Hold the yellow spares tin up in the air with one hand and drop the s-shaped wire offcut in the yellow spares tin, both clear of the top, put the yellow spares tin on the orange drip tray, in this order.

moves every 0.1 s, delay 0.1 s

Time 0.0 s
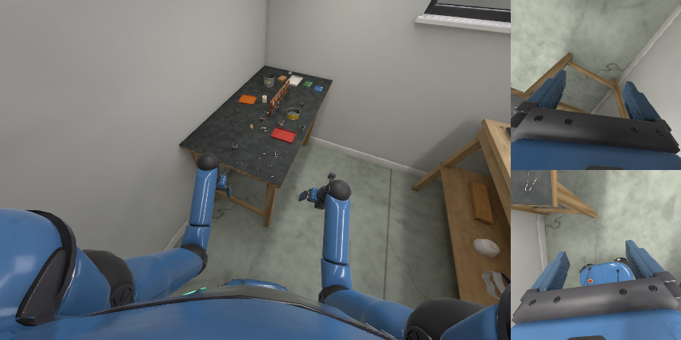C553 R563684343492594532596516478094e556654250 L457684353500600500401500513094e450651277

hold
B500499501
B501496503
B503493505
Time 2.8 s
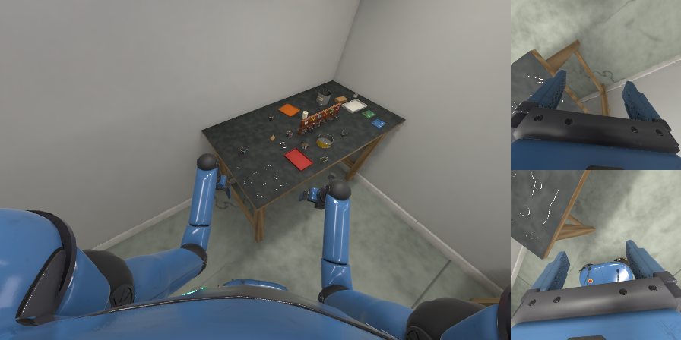C553 R563683343492594532596516478094e556654250 L457684353500600500401500513094e450651277

B527432550
B528431551
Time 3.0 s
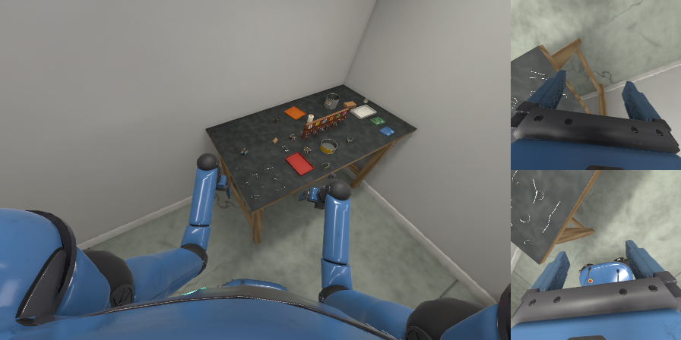C553 R563683343492594532596516478094e556654250 L457684353500600500401500513094e450651277

B528430551
B527430551
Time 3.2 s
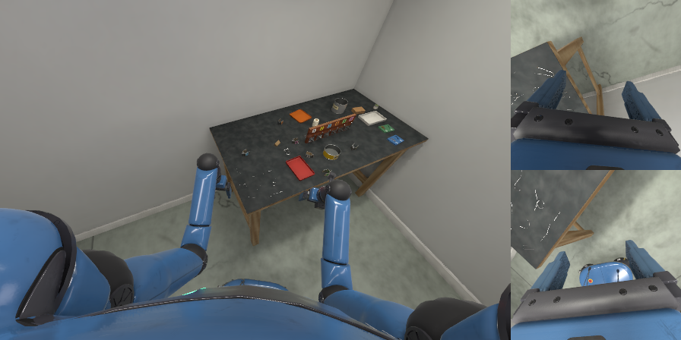C553 R563683344492594532596516478094e556654250 L457684353500600501401500513094e450651278

B527431551
B528431551
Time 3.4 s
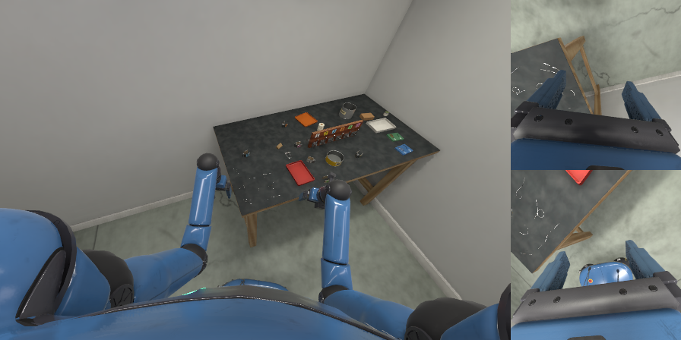C553 R563683343492594532596516478094e556654250 L457684353500600500401500513094e450651277

B528431551
B527431551
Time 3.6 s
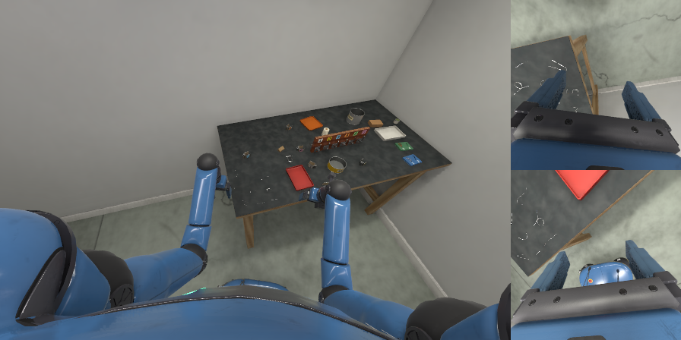C553 R563683344492594532596516478094e556654250 L457684353500600501401500513094e450651278

B527432550
B527433549
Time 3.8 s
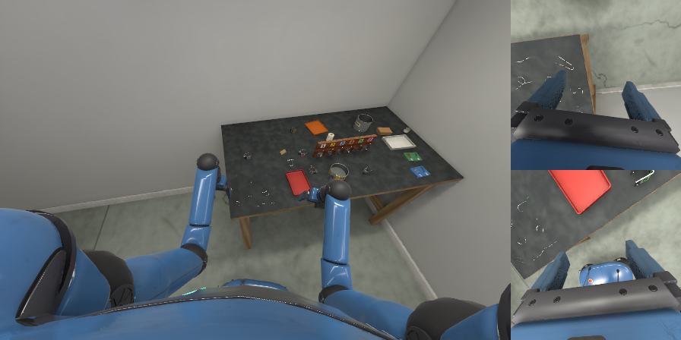C553 R563683343492594532596516478094e556654250 L457684353500600500401500513094e450651277

B526434549
B525435548
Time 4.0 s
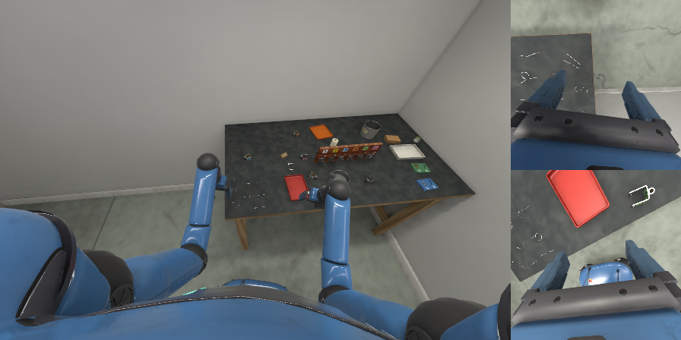C553 R563683343492594532596516478094e556654250 L457684353500600500401500513094e450651277

B525436546
B524438545
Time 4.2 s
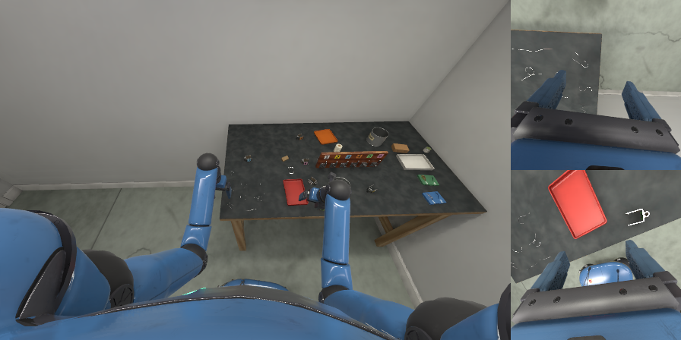C553 R563683343492594532596516478094e556654250 L457684353500600500401500513094e450651277

B523440544
B523442543
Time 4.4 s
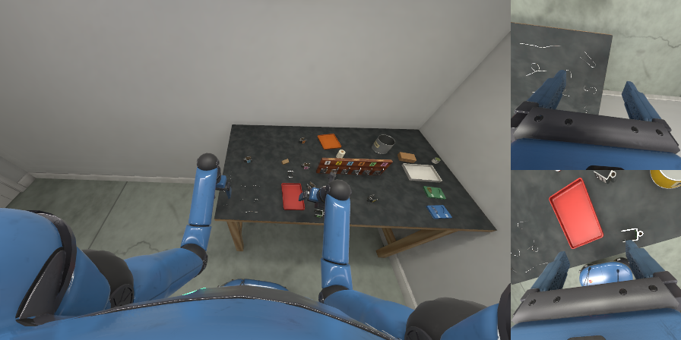C553 R563683343492594532596516478094e556654250 L457684353500600500401500513094e450651277

B522444541
B521446539
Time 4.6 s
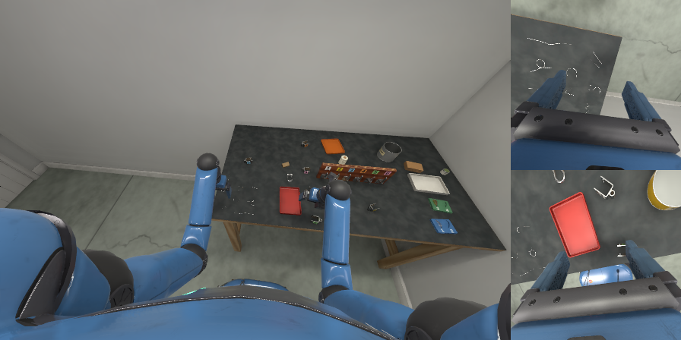C553 R563683343492594532596516478094e556654250 L457684353500600500401500513094e450651277

B520449538
B519451536
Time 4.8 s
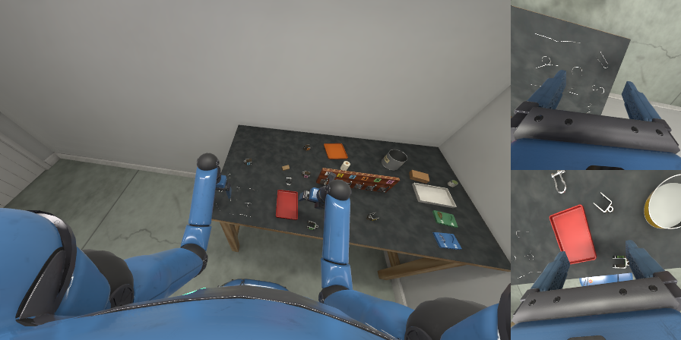C553 R563684343492594532596516478094e556654250 L457684353500600500401500513094e450651277

B517453534
B516456532
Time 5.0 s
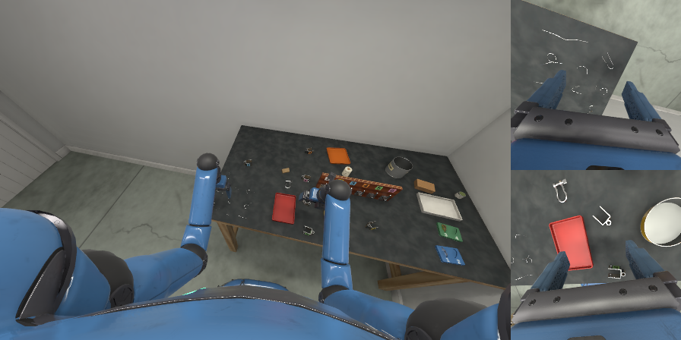C553 R563684343492594532596516478094e556654250 L457684353500600500401500513094e450651277

B515459530
B514462528
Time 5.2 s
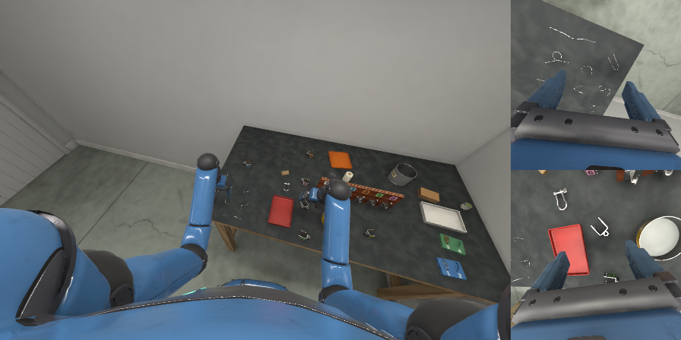C553 R563684343492594532596516478094e556654250 L457684353500600500401500513094e449651277

B513465525
B512469523
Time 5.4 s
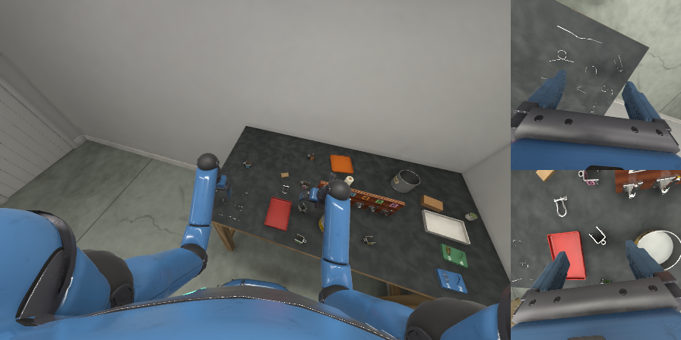C553 R563684343492594532596516478094e556654250 L457684353500600500401500513094e449651277

B511472521
B509475518
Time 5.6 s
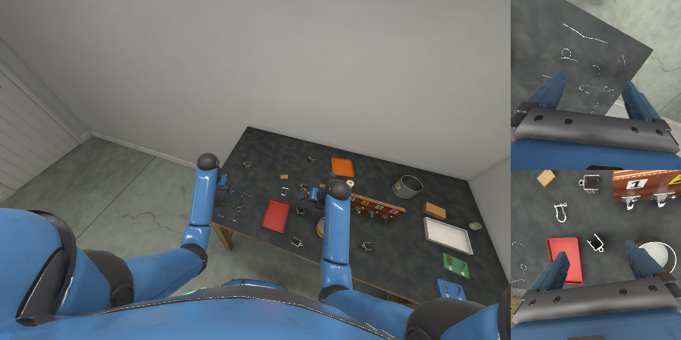C553 R563684343492594532596516478094e556654250 L457684353500600500401500513094e449651277

B508478515
B506481514
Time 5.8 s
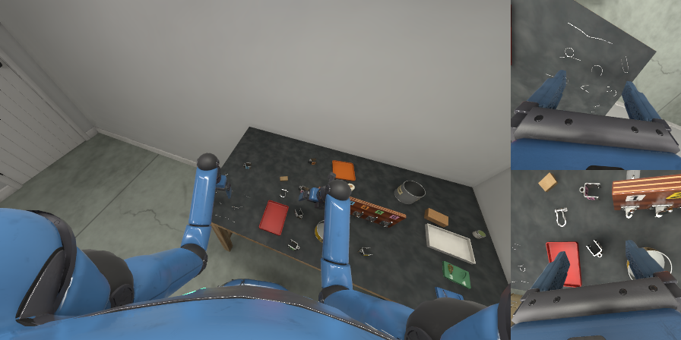C553 R563684343492594532596516478094e556654249 L457684353500600500401500513094e450651277

B505485511
B504489508
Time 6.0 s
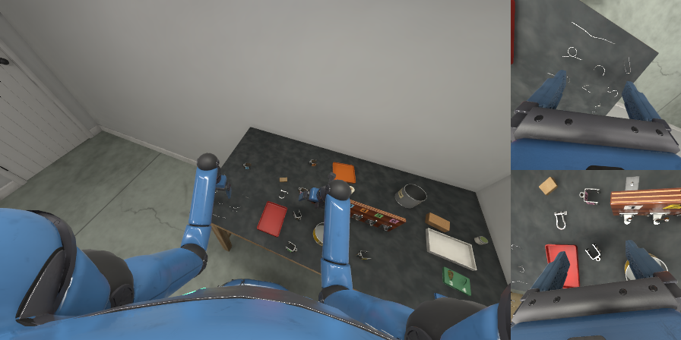C553 R563684343492594532596516478094e556654250 L457684353500600500401500513094e450651277

B503493505
B501496503
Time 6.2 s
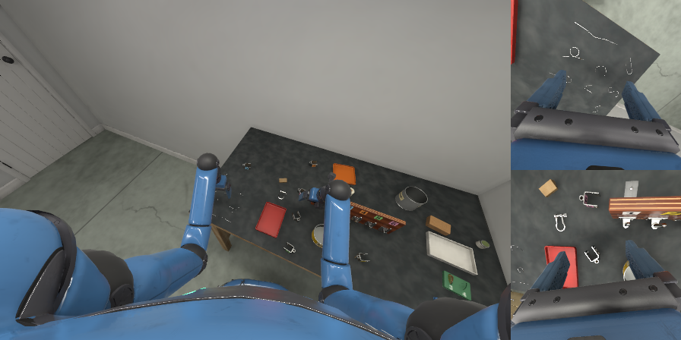C553 R563684343492594532596516478094e556654250 L457684353500600500401500513094e449651277

hold
hold
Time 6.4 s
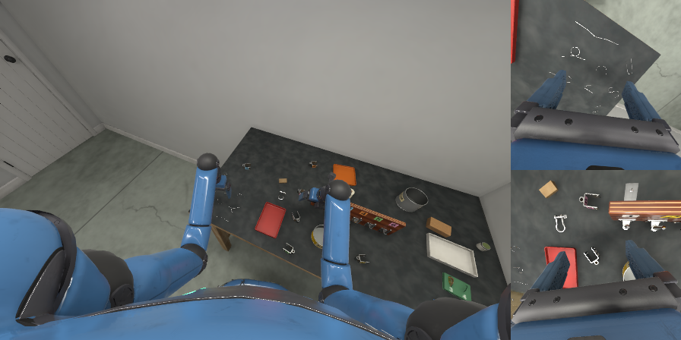C553 R563684343492594532596516478094e556654249 L457684353500600500401500513094e450651277

hold
hold
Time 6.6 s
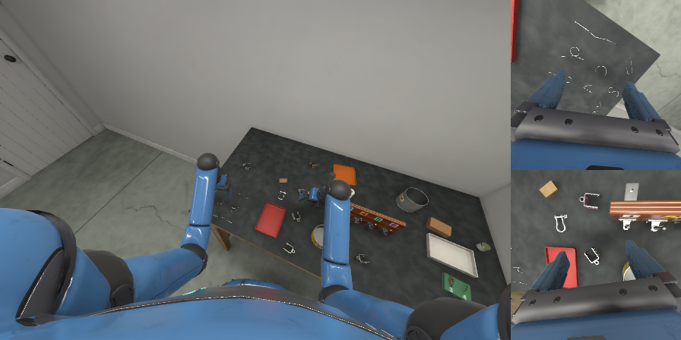C553 R563683343492594532596516478094e556654250 L457684353500600500401500513094e450651277

hold
R503498495500503499497 L499499505501493497500
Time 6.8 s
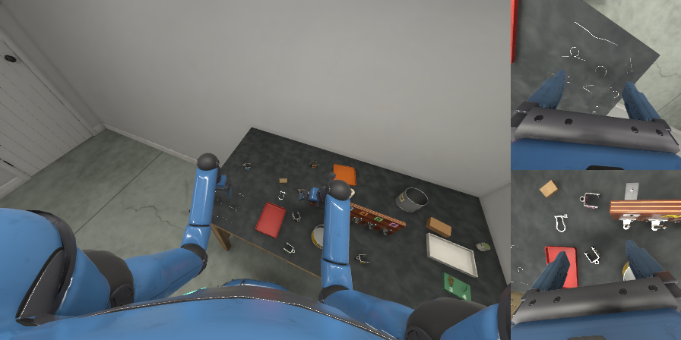C553 R563683343492594532596516478094e557654250 L457684353500600500401500513094e450651277

R506496489500506497500 L496497509503484494493
R509493482501509495491 L493495512504475492500
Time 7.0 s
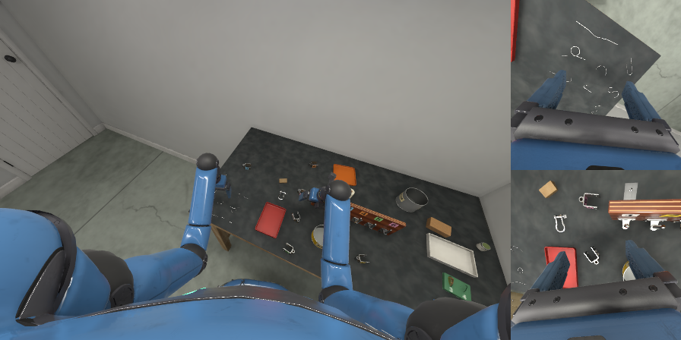C553 R564683342493594532596515476094e556654249 L457684354502600501400502508094e449651277

R511491477501511494485 L492494515504468490489
R512491475501512494500 L492494517503462488500
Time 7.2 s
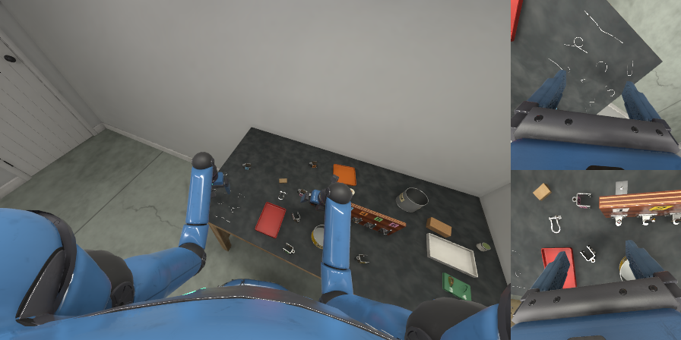C553 R566682339498594533595512470089e555655245 L456683356507600505401508490094e448651278

R513491476502513494494 L492495517501459486495
R513491477503513494500 L492495516500458485500
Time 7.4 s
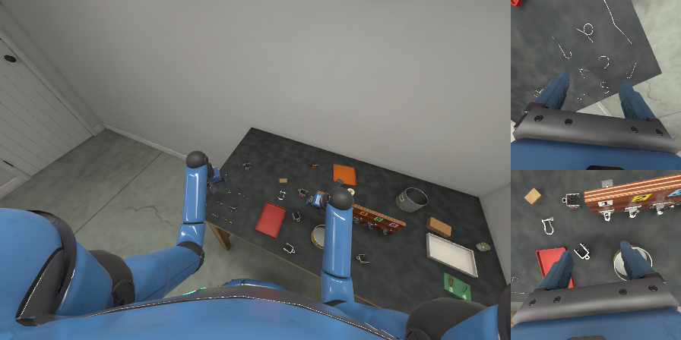C553 R568680334506594534592508462079e555655240 L454682360514598510409517463083e447651279

R513491477503512493493 L491494516499457485496
R513491476503512493500 L491494516497458484500
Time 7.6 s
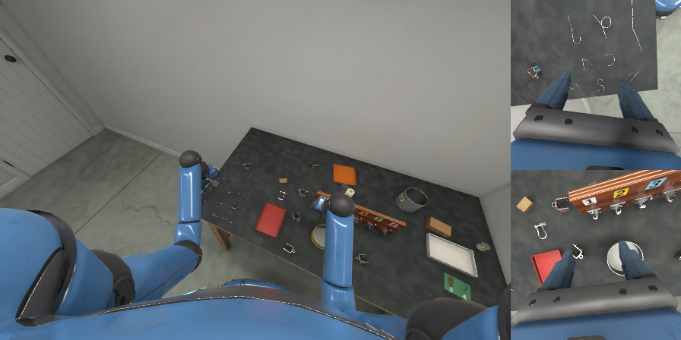C553 R571678328513593535588505453073e554655235 L452681364521596516428526436079e445650279

R513491475503512494494 L490494516496458483496
R513490475504512494500 L489494516496458482500
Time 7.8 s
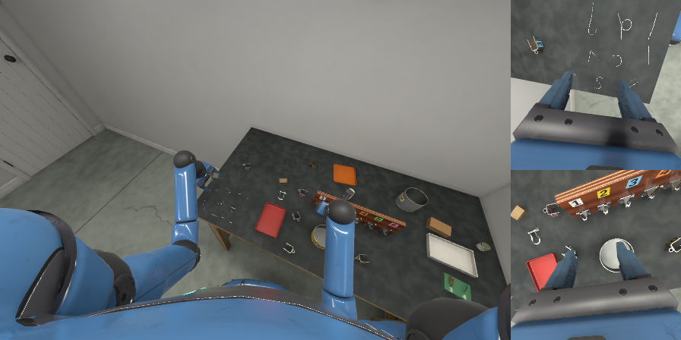C553 R574676323522591536583502445066e553655229 L450680367527594521455532416075e444650280

R512490476505512493494 L489494515495459480497
R512490476505511493500 L489494515494460479500
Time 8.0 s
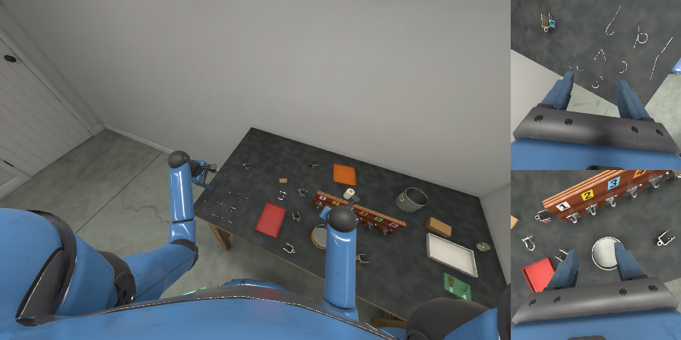C553 R577674317529589536578500438060e553654224 L448678371532591527488532406071e442650280

R513490476506511494494 L489494515493461479496
R513491476506511494500 L488494514494464479500
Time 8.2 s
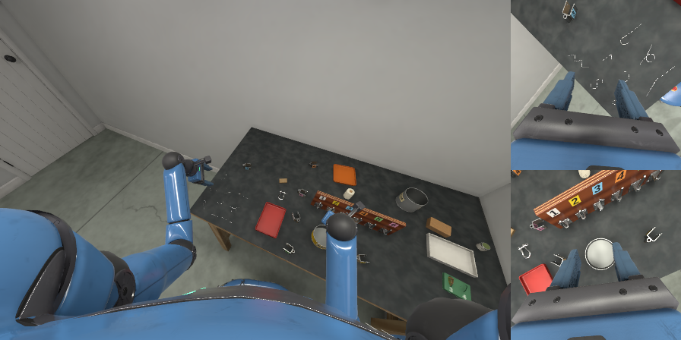C553 R579671312537585537572499431054e553653217 L445677374537587534522527406068e441650280

R512491477506510494497 L488494513495468480500
R509492482505508495500 L490495510495475483500
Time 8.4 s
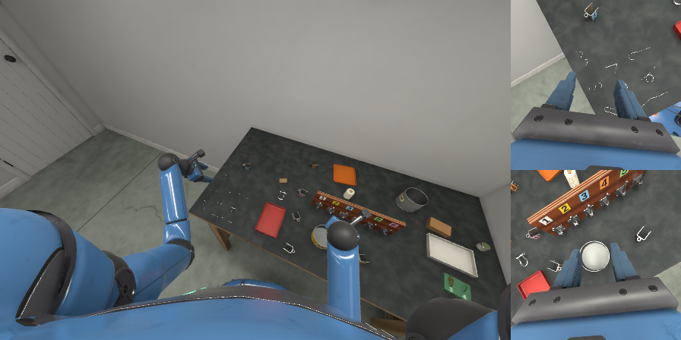C553 R582669307543582538566499425048e553651211 L443676378540582540551516416064e439650280

R506495488503505497500 L493496507497482488500
R503498495501502498500 L496498504499491494500
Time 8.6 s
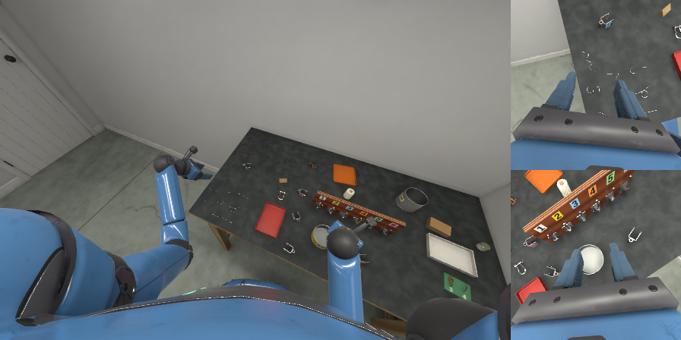C553 R584667303549579538561500421045e553650206 L440675380542579545568505427064e438650280

R502499499501501499500
L500500501500500500500
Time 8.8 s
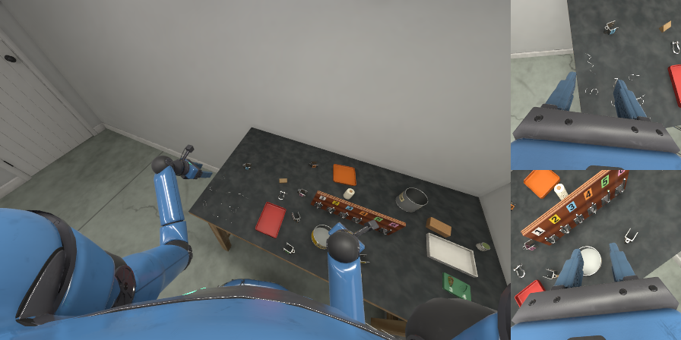C553 R585667301551577538560500420045e554649204 L440674381543577548574500433064e438650280

hold
hold
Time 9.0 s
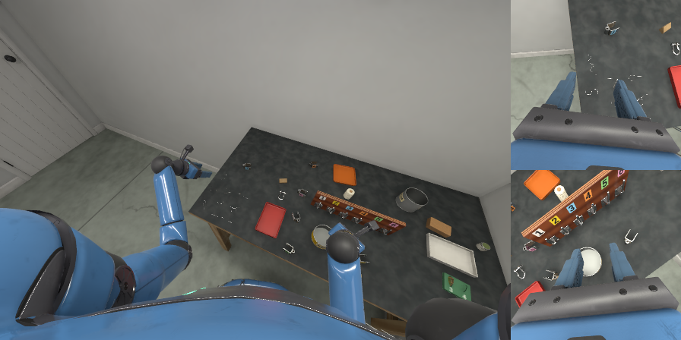C553 R585667301551577538560500420045e553649204 L439674381543577548574500433064e438650279

R499504500e500504501 L500503499e500504500
R499511500e500511501 L500510499e500511500
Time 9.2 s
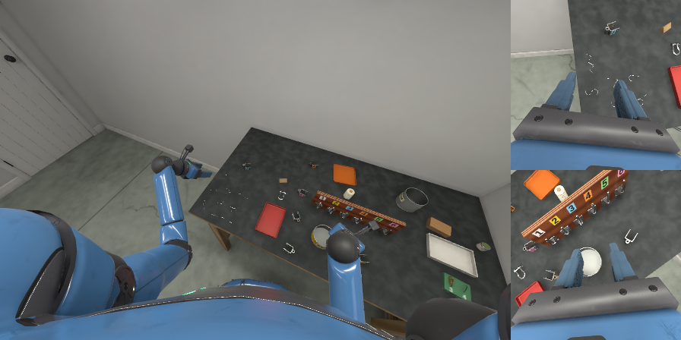C553 R585667301551577538560500420045e553649204 L439674381543577548574500433064e438650279

R500517500e500518501 L500517500e500518500
R501522500e500521499 L500523501e500521500
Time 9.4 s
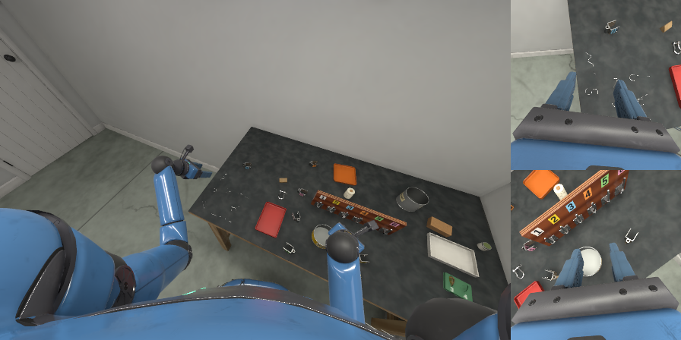C553 R585667301551577538560500420045e554649204 L440674381543577548574500433064e438650280

R500527500e500520498 L500527500e500522499
R500525500e500520499 L500524500e500521499
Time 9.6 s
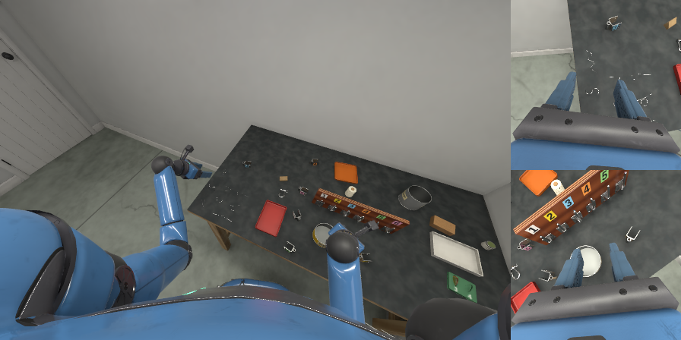C553 R585667301551577538560500420045e554649204 L439675381543577548574500433064e438650279

R500521499e500520500 L500521500e500520500
R500519500e500520500 L500520500e500520500
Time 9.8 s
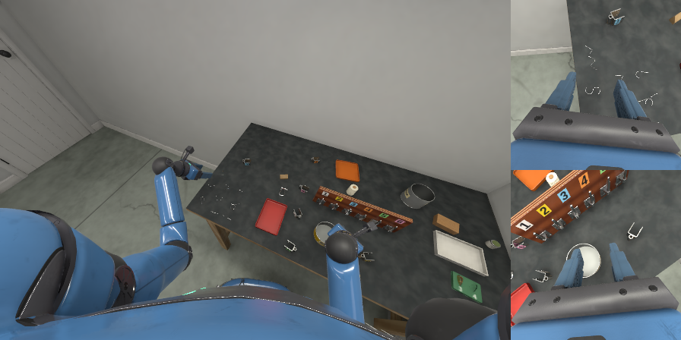C553 R585669301551577538560500420045e554649203 L440676381543577548574500433064e438650279

R500519500e500520501 L500519499e500520500
R500520500e500520501 L500519500e500520500
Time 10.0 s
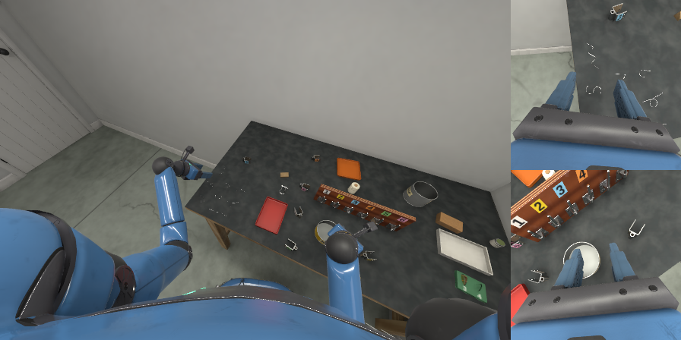C553 R585669301551577538560500420045e554649203 L440676381543577548574500433064e438650279

R500519500e500521501 L500520500e500520500
R500520500e500521501 L500520500e500520500
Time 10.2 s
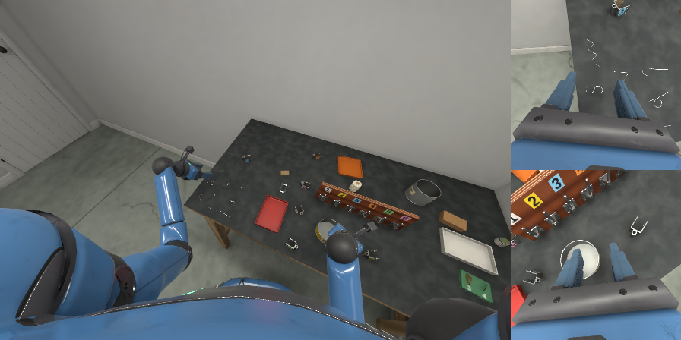C553 R585669301551577538560500420045e554649203 L440676381543577548574500433064e438650279

R500519500e500521501 L500519500e500520500
R500515500e500521502 L500515500e500520501
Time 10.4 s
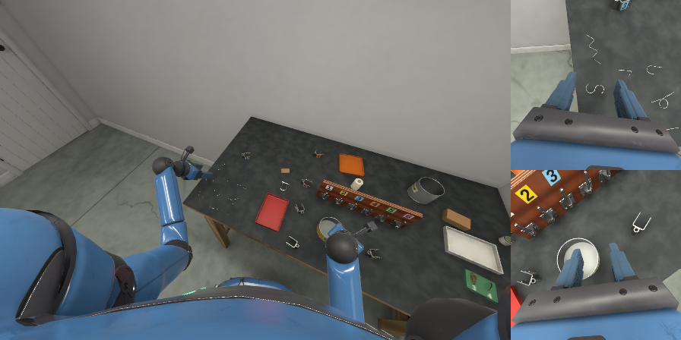C553 R585669301551577538560500420045e554649203 L440676381543577548574500433064e438650279

R500508500e500516503 L500508500e500514501
hold
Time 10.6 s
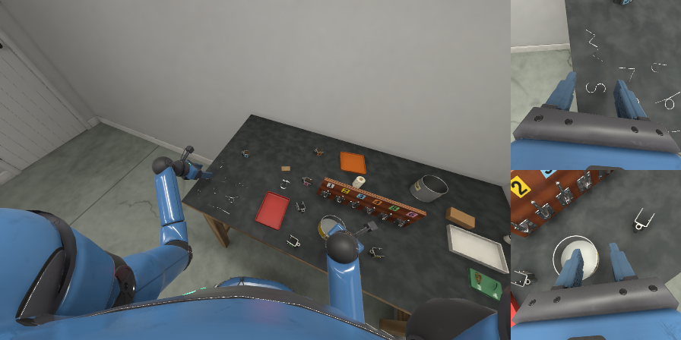C553 R585668301551577538560500420045e554649203 L440675381543577548574500433064e438650279

hold
hold
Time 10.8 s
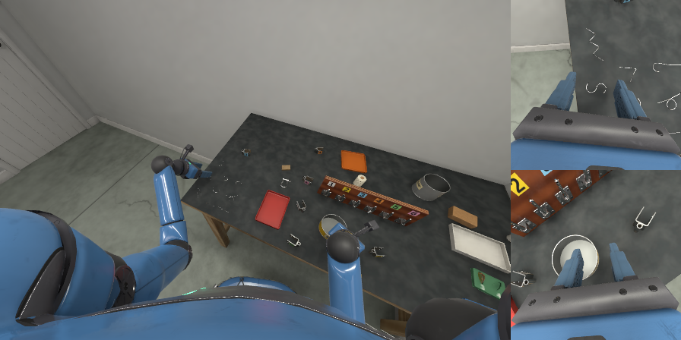C553 R585667301551577538560500420045e554649204 L440674381543577548574500433064e438650279

hold
R501509502499500500487
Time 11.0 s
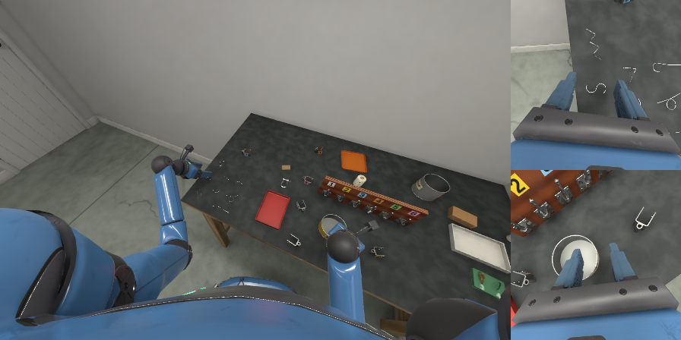C553 R585667301551577538560500420045e554649204 L440674381543577548574500433064e438650280

R502518505499500500485
R504524506
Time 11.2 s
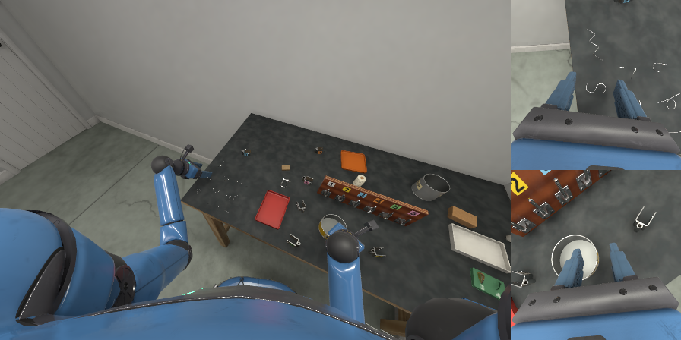C553 R585668302551577538560500420045e553649204 L440674381543577548574500433064e438650280

R505525505
R505522504
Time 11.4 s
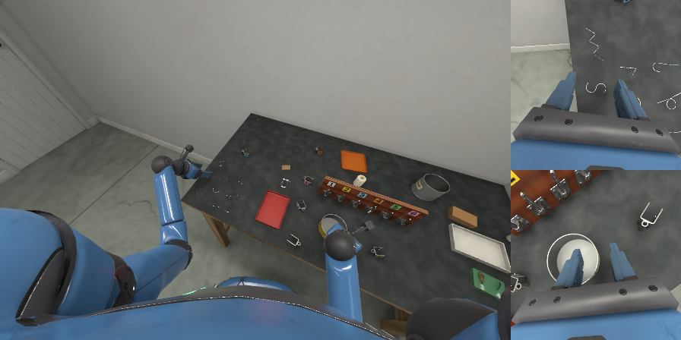C553 R586673303551577537560499420044e553649204 L440674381543577548574500433064e438650279

R504517503
R501509501
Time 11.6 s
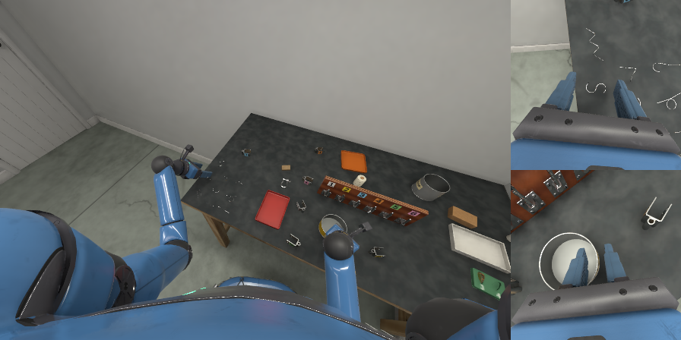C553 R587679304551577537559500420030e552649204 L440674381543577548574500433064e438650279

R500503500
hold
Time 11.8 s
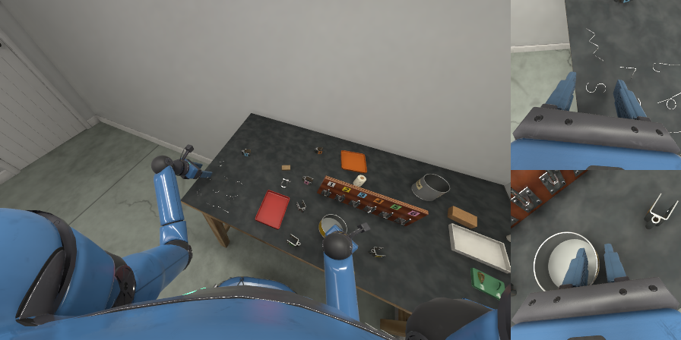C553 R588681304551577537559500420030e552649204 L440674381543577548574500433064e438650280

R500500500500500500470
hold
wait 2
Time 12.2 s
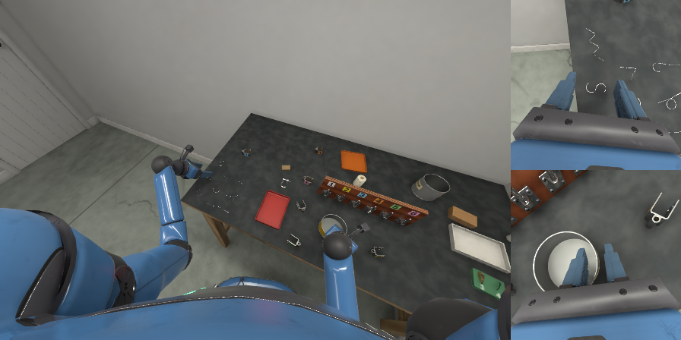C553 R588681304551577537560500420030e552649204 L440674381543577548574500433064e438650280

hold
hold
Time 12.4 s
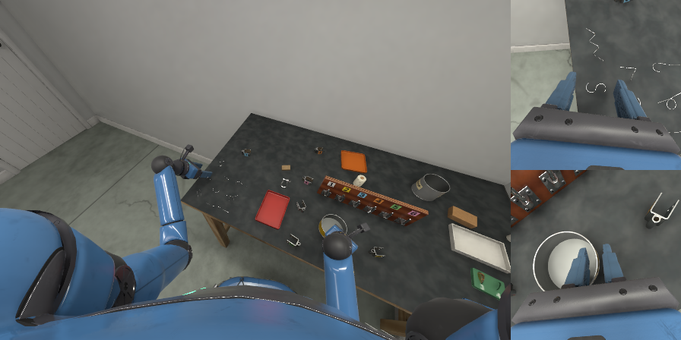C553 R588681304551577537560500420018e552649204 L440674381543577548574500433064e438650280

hold
hold
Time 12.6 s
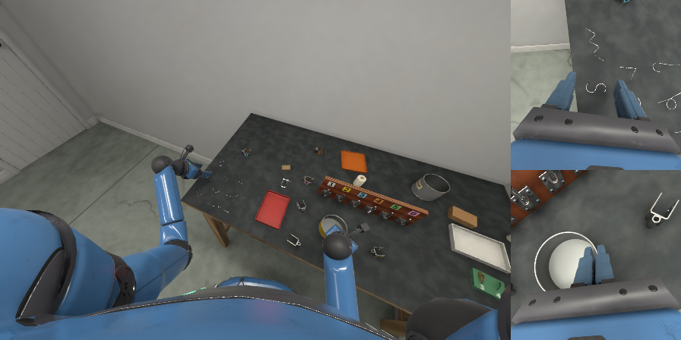C553 R588681304551577537560500420008e552649204 L440674381543577548574500433064e438650280

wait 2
R500491500
R499482501
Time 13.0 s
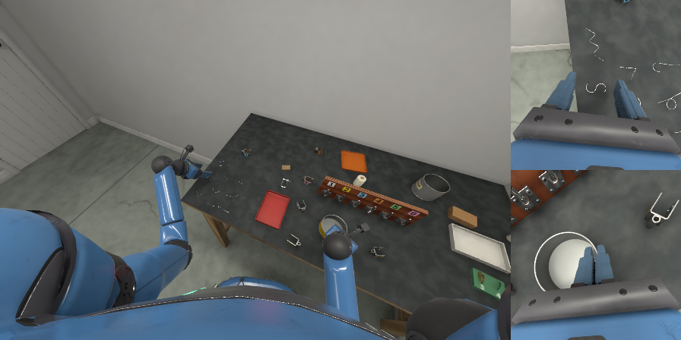C553 R588681304551577537560500420007e552649204 L440674381543577548574500433064e438650280

R496472504500499500500
R491467510500497500500
